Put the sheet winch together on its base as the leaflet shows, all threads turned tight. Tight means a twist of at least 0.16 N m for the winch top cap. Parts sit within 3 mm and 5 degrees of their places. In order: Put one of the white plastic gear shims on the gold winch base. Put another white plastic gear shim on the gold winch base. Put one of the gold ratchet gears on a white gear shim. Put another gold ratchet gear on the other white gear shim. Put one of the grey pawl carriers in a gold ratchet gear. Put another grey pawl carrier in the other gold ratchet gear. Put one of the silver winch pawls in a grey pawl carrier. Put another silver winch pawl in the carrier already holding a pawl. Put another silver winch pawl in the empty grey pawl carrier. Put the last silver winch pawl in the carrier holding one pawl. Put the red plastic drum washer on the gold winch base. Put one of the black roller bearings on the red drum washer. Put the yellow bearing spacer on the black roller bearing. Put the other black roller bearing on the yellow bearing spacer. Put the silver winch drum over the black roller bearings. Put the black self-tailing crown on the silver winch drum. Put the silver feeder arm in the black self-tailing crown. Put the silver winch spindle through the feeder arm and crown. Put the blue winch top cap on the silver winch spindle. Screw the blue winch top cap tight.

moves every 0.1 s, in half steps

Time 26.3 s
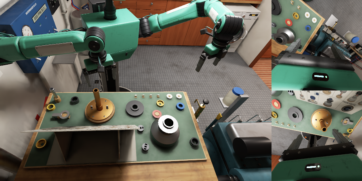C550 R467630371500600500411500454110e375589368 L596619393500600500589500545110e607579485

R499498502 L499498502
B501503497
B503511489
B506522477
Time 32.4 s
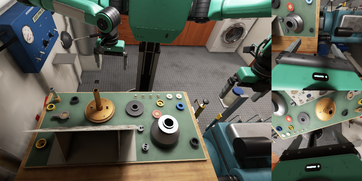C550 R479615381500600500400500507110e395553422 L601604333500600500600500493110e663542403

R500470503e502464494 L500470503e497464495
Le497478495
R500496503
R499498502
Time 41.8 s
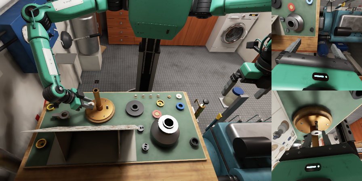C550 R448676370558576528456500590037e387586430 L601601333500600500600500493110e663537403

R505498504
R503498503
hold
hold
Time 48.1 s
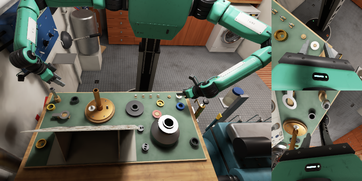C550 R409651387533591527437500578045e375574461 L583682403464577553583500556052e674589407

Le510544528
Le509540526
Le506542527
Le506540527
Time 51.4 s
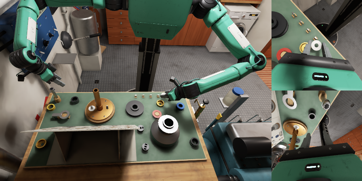C550 R409651387533591527437500578045e375573461 L551681396456577547572499569037e660619405

L402490478499482502500
L399492476499482502500e429520457
L400492474499482502500e425516458
L400492474499484502500
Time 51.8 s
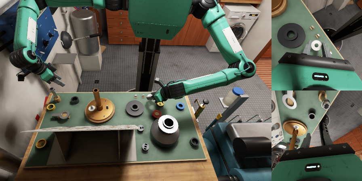C550 R409651387533591527437500578045e375573461 L531680391451577541564499577037e644624396

R503498503 L400490471499484502500
L404492470498482499500
L404492470498482499500
L404490470499484502500
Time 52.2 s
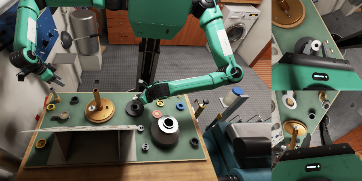C550 R409651387533591527437500578045e375573461 L506678383446577534552499586037e626627389

L404490467499482502500
L403490465499482502500
L404490467499484502500
L407492467497484500500
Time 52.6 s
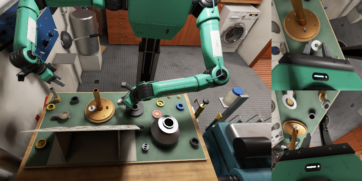C550 R409651387533591527437500578045e375573461 L484677376441576527541499591037e606627386

L410492469497482500500
L429492475500486500500
L454494483500490500500
L481496491
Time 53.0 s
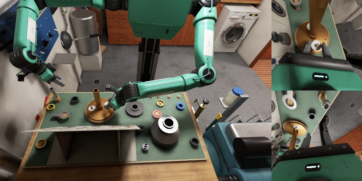C550 R408651387533591527437500578045e375573461 L468675370439577521532499595037e591626385

L498498499
L503498503499500502500
L503498503
L503500503
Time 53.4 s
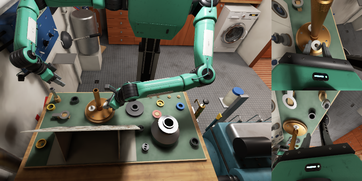C550 R409651387533591527437500578045e375573461 L467675370439577520531500595037e590626385

L500508506
L499516510
L499516510
L500510506
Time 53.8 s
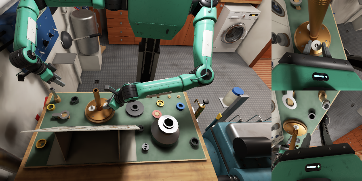C550 R409651387533591527437500578045e375573461 L466678371439577520531500595037e590627386

L502510501
L502512501
L503514503
L503516503
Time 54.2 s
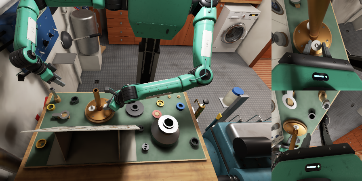C550 R409651387533591527437500578045e375573461 L466681371439577520531500595037e589629386

L503518503
L503516503
L502510501
L502502501
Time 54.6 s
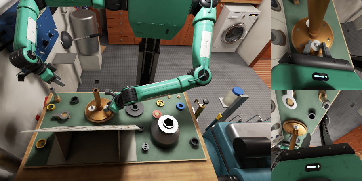C550 R409651387533591527437500578045e375573461 L466685371439577520531500595037e589630388

hold
hold
L503498503500500500510
L503498503500500500508
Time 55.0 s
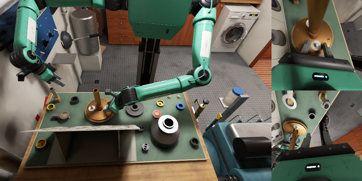C550 R409651387533591527437500578045e375573461 L466685371439577520531500595047e589630388

hold
hold
L508490499
L521474494
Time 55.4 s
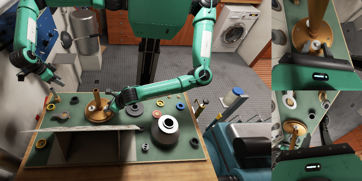C550 R409651387533591527437500578045e375573461 L468684371439577520531500595045e589630387

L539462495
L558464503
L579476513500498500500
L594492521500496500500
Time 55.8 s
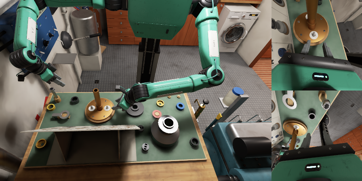C550 R409651387533590527437500578045e375573461 L482678371439577519529500596045e603627385

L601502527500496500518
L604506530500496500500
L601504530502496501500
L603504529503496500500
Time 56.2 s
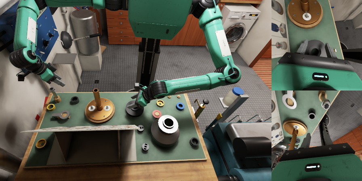C550 R409651387533591527437500578045e375573461 L504679377438576516526500597063e626628390

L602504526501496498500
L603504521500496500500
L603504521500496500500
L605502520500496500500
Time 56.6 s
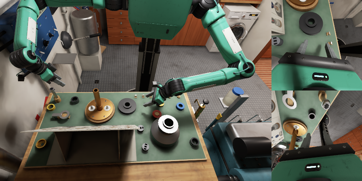C550 R409651387533590527437500578045e375573461 L527680382437577514522500597063e647625399

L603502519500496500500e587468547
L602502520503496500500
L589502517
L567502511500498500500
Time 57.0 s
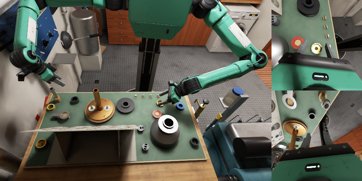C550 R409651387533591527437500578045e375573461 L548681385437577513520500598063e666618411

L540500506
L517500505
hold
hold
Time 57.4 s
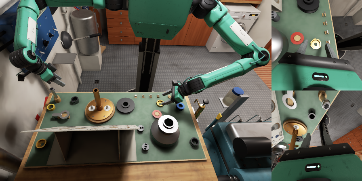C550 R409651387533591527437500578045e375573461 L551681386437577512519500598063e669616414

L502498501
L499506502
L492520503
L488530505
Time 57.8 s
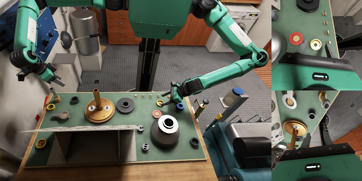C550 R409651387533591527437500578045e375573461 L550684386437577512519500598063e668618414

R502498501 L489532504
L492528503500498500500
L497524503
L500516503
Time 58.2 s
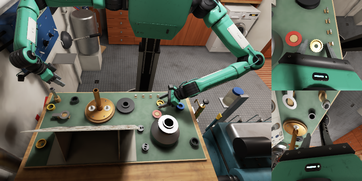C550 R409651387533591527437500578045e375573461 L548690386437577512518500598063e666621413

hold
hold
L503498503500500500478
hold
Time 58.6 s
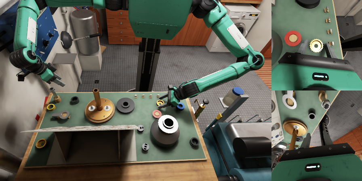C550 R409651387533591527437500578045e375573461 L548690386437577512518500598051e665622413

hold
hold
L502496501
L502478501500500500493
L496460502500500500504
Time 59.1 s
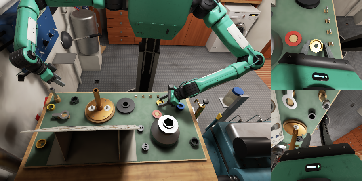C550 R409651387533591527437500578045e375573461 L548689386437577512518499598047e666621413

L466458497
L431466490499498502500e452510455
L409476489500496500500
L400482487500496500500
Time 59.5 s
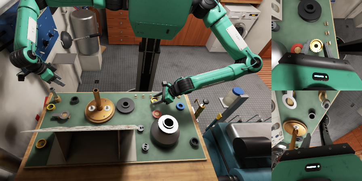C550 R409651387533591527437500578045e375573461 L538682385437577511517500598047e657623405

L398484486499496502500
L400484487499494502500
L403486487
L401486485500496500500
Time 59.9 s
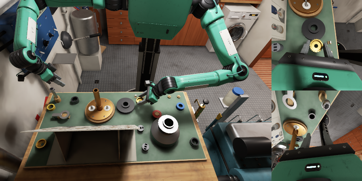C550 R409651387533591527437500578045e375573461 L512679381436577509514500599047e637629396

L401484483500494500500
L404484480499494502500
L404484480497496500500e403498471
L404484480499496502500e400494474
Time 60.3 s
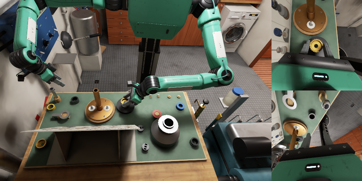C550 R409651387533591527437500578045e375573461 L492676377436577507511499599047e616631389

L405484478499496502500
L411486480500494500500
L428488485
L451490489
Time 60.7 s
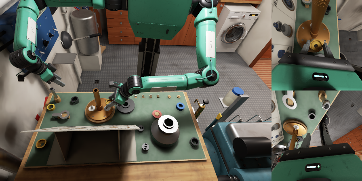C550 R409651387533591527437500578045e375573461 L471674372436577506508499600047e596629386

L480494496
L497496500499498502500
hold
hold
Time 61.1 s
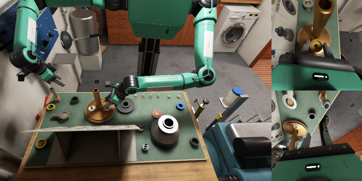C550 R409651387533591527437500578045e375573461 L466673371436577504507500600047e593629386

L504506501
L504516501
L504516501
L503510503
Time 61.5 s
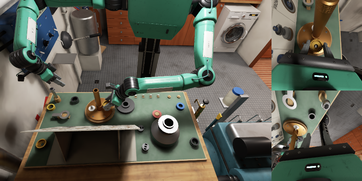C550 R409651387533591527437500578045e375573461 L466676371436577504507500600047e593630387

L503510503
L503514503
L502516501
L502518501
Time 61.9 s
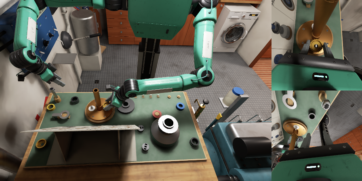C550 R409651387533591527437500578045e375573461 L466679371436577504507500600047e593631388

L503518503
L503516503
L503508503
hold
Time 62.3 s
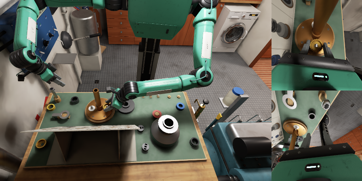C550 R409651387533591527437500578045e375573461 L466683371436576504507500600047e593633389

hold
L502502501500500500510
L502502501500500500508
hold
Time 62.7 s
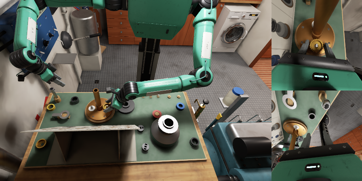C550 R409651387533591527437500578045e375573461 L466683371436576505507500600055e592633389

L503498503
R501486496500504500518 L511488502
R499470483500512500500 L524472500
R496454468500520500500 L537458503
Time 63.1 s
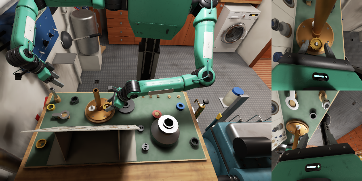C550 R408647384535590525442500582063e375573460 L469679371436576504507500600055e595632388

R492442448501528498500 L546448514
R488444431501534496500e510484461 L556442527
R485458423500536497500e514484448 L562442544
R482470415500538497500 L567440554
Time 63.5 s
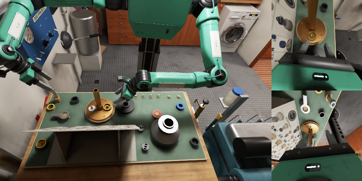C550 R405638370541589517462500593063e377570453 L480669376436576504506500600055e608629387

R481486409501536498500 L569440555
R479494402500536497500 L569438555
R479498402500536497500 L569442555
R479504405500538497500 L560448547
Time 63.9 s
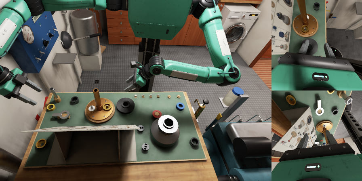C550 R399636346547588504493499600063e382570438 L496654389435576504506500600055e623625387

R481512412498538499500e536508425 L545460534
R482526423498536499500 L527476524
R484544436498536499500 L511490512
R489566448498538499500
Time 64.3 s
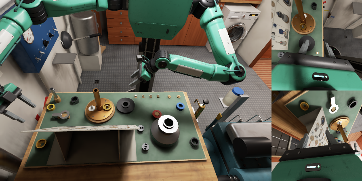C550 R395644330548587491521499598063e389574425 L501650392436576504506500600055e628623388

R493582462498538499500 L502498501
R495590472497536497500 L503498503
R497594476496536499500
R497596476497538500500
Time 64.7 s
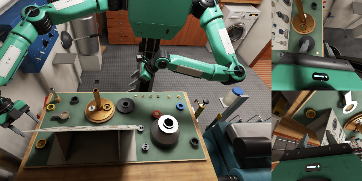C550 R394661323546586478544500590063e392584422 L501650392436576504507500600055e628623388

R496598478498538499500
R496582480497532497500
R498562487497524500500
R500536494499514502500
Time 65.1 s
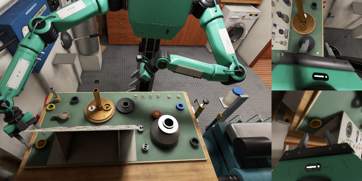C550 R393679318541585467564499577063e396594419 L501650392436576504507500600055e628623388

R502514501
R503500503
hold
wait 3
R505496504
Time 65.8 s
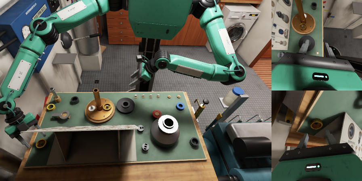C550 R393682318540585466566500576063e397595418 L501650392436576504507500600055e628623388

hold
R505496504
hold
hold
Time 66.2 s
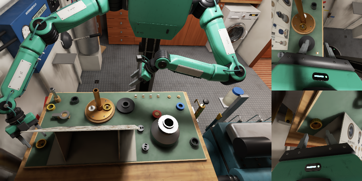C550 R393682318540585466565500576063e396595419 L501650392436576504507500600055e628623388

R504512501
R508526499500502500500
R508530499
R506526500
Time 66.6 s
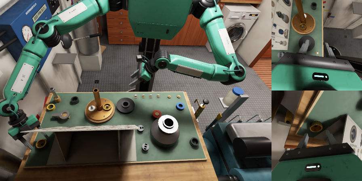C550 R394687317540585465566500575063e399598417 L501650392436576504507500600055e628623388

R506524502
R503518503
R502510504
hold
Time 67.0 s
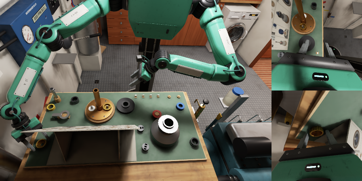C550 R394692317540585466566500575063e402602415 L501650392436576504507500600055e628623388

hold
R503494503500500500478
hold
hold
